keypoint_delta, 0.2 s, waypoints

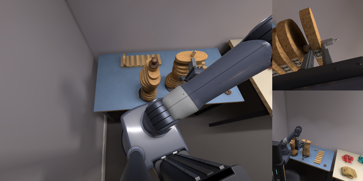R 326 518 428, 9 0 100, 1 -100 0, 21. Base. Camera 876, 0 91 42, 100 0 0

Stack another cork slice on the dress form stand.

R500518500500510500500490500 B500500500
